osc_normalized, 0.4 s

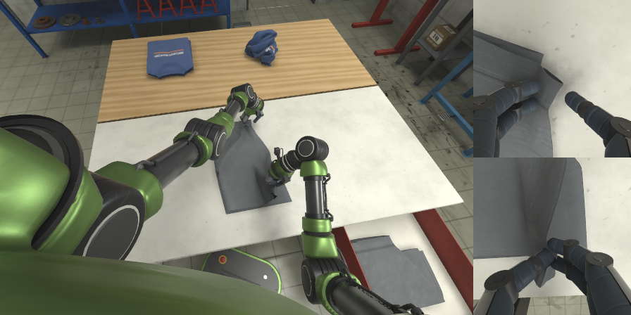R 447 -9 918, 3 2 -100, 54 -84 0, 0, tips 0 -5 146, 12 3 148, -12 4 147. L 760 190 836, 4 9 -99, 69 -72 -4, 29, tips 0 23 145, 12 -22 146, -12 -23 146. Base. Head 20 60. Camera 98 23 1664, 46 17 -87, 34 -94 0

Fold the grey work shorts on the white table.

[0.000, 0.000, 0.000, 0.000, 0.000, 0.000, 1.00, 0.000, 0.000, 0.000, 0.000, 0.000, 0.000, 0.000, 0.000, 0.000, -0.002, 0.000, -0.009, 0.000, 0.000, 0.000, 0.54, 0.000, 0.000, 0.000, 0.000, 0.000, 0.000, 0.000, 0.000, 0.000, 0.000, 0.000, 0.000, 0.000, 0.000]
